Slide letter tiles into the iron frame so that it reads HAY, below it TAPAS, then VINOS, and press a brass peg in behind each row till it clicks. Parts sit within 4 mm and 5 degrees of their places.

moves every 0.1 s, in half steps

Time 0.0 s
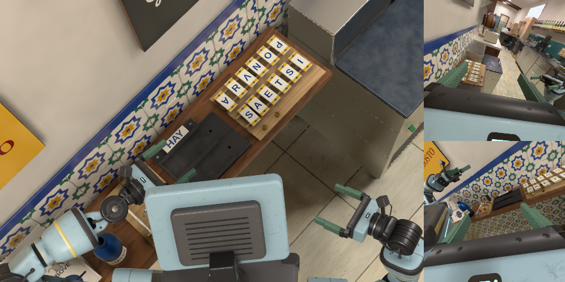C568 R526914362415516550552530580110e578979312 L432882388574511567567490427110e332869303

hold
R500494500e513488486 L499494498
R499478498e532464463 L501478497e505474493
R501462497e539440452 L501460497e507456489
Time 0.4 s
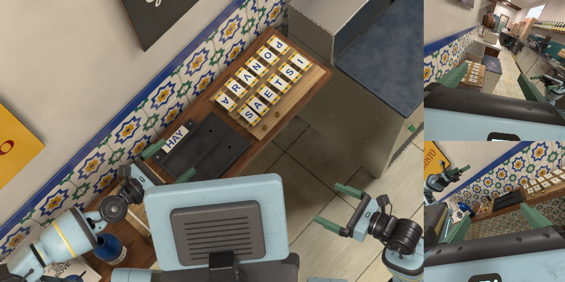C568 R526910362415516550552530580110e581975308 L432879388574511566567490427110e333866302

R501452497e537430453 L501452497503500501500e508448490
R500454500e530432457 L500454500e505448493
R501464502e520440458 L499464503e503452501
R502482503e516458463 L499482505497500499500e500468504
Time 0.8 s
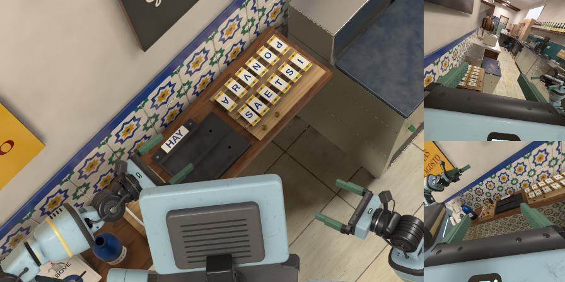C568 R527901362415516550552530580110e588960299 L432870388574510567567491427110e334855301

R501498502e513480474 L500498504e502488503
Re507496489 Le503500501
hold
L499498498
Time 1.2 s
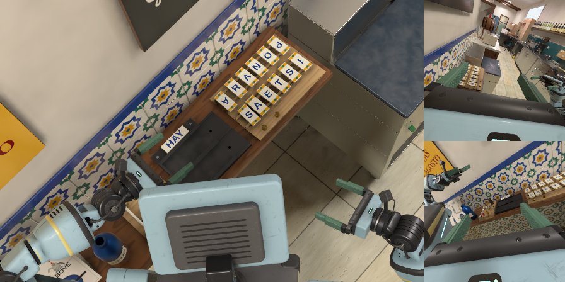C568 R527902362415516550552530580110e589958296 L432870388574511566567490427110e334854302

hold
L500500500 B501499502
B503495507
R501500502 B505489514
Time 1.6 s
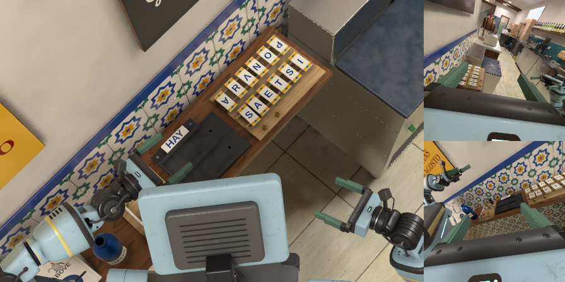C568 R526901364414516548551530581110e590958297 L432870388573511567568490428110e335854301

B508484521
B511479527
B514474533
B516471539
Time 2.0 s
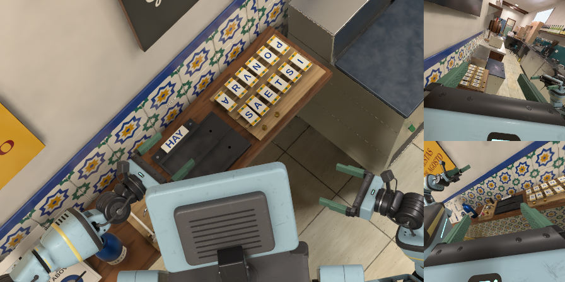C568 R529901374410516541544530585110e597958311 L432870390567511574574490434110e342854295

B518468543
B519466545
B519465546
B519465547
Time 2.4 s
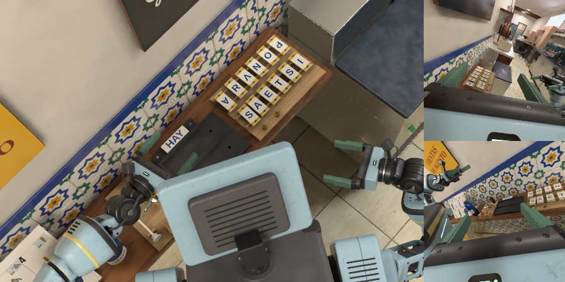C568 R530902390405516528531530590110e606958337 L432870392556511582583490445110e355854286

B519466546
B519467544
B517469541
B515472537
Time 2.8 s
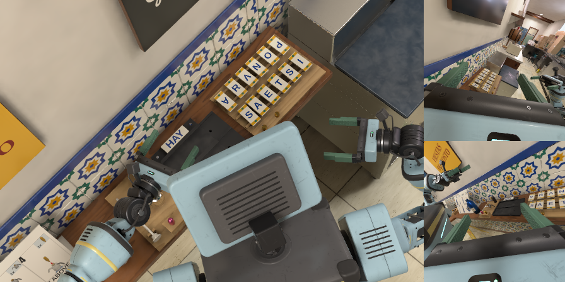C568 R529902405402516515519530593110e611958363 L432870395545511589589490456110e370854279

B513476532
B510481526
B507486519
B505491512
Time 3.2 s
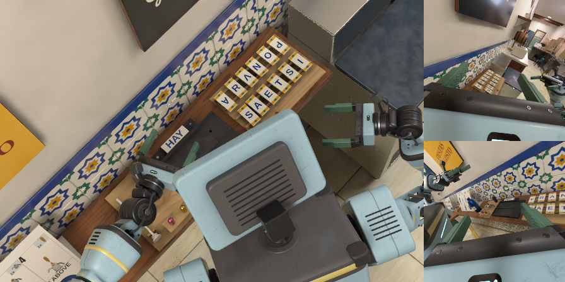C568 R528902413402516508513530595110e613958379 L432870396538511592592490463110e379854276

hold
B500497504
B500493508
B501487515
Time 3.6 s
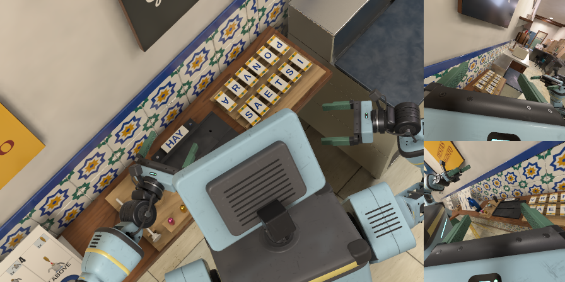C568 R527901414401516506511530595110e613958382 L431870395537511592593490464110e381854275

B501482521
B501477526
B502473531
B502470535
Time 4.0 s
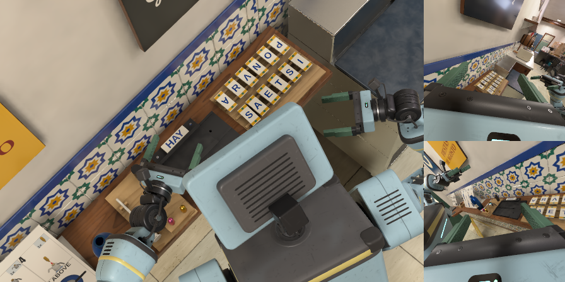C568 R527901421401516498503530595110e616958394 L434870393529511595596490472110e392854270

B502467538
B502465540
B503464542
B503463543
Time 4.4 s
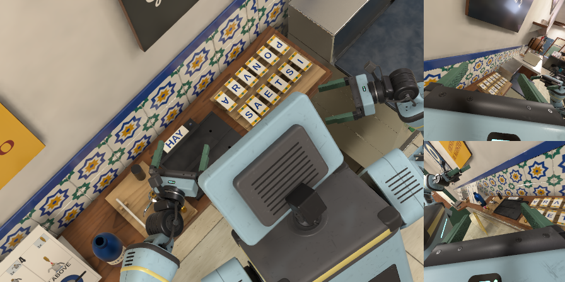C568 R527902429402516486491530595110e618958414 L437870391517511598598490484110e411854263

B503464542
B502465541
B502467539
B502469536
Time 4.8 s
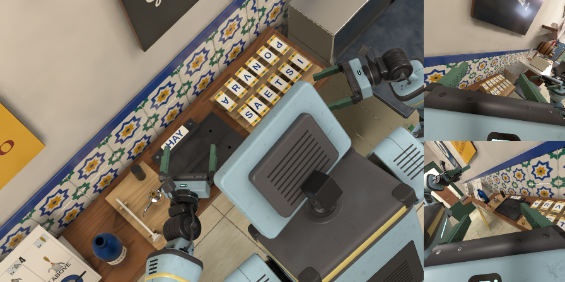C568 R526902438405516474479530593110e617958434 L441870389505511599599490496110e431854259

B502472533
B501476528
B501481523
B501485517
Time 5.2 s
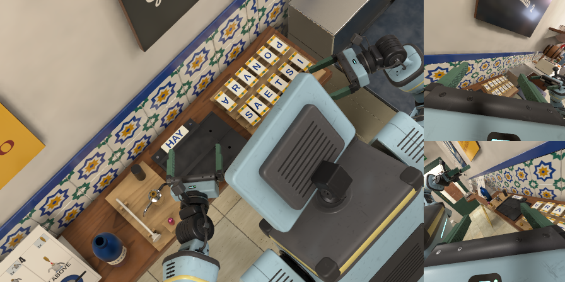C568 R524902444407516466472530591110e616958448 L444870388497511599599490504110e445854257

B501490511
B500496505
hold
hold
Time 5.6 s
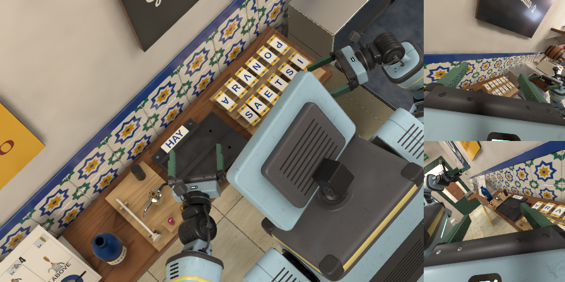C568 R524902444408516465471530591110e615958451 L444870388495511599599490506110e449854257

hold
hold
R496500505500504496500
R491496508502508492500
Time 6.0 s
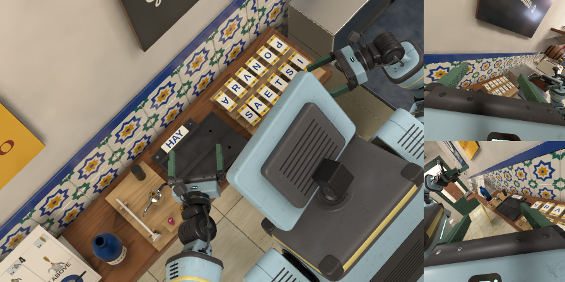C568 R523901445407518467473531591110e615957452 L444870388495511599599490506110e449854257

R482494513503514485500
R476496519503522477500
R474498522504526475500
R472502523504526475500
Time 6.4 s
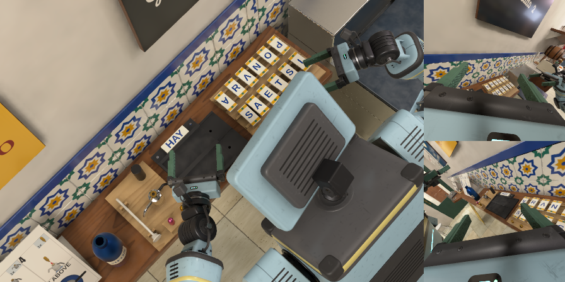C568 R518901449407533482493531595110e621941459 L444870388495511599599490506110e449854257

R472510523504528472500
R474514522505528474500
R481516518505522481500e523394507
R487516517501518486500e496448509
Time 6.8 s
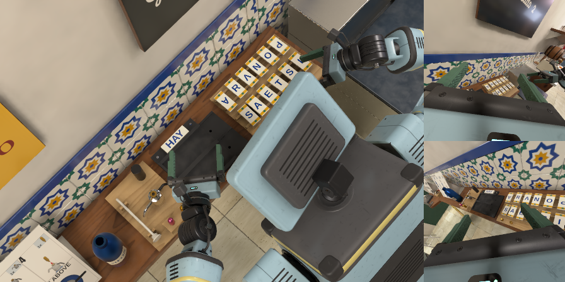C568 R513904453413549500516528595110e628915463 L444870388495511599599490506110e449854257

R487518514500514488500e472488516
R486518513502514487500
R481530516506520483500
R477542520506528478500
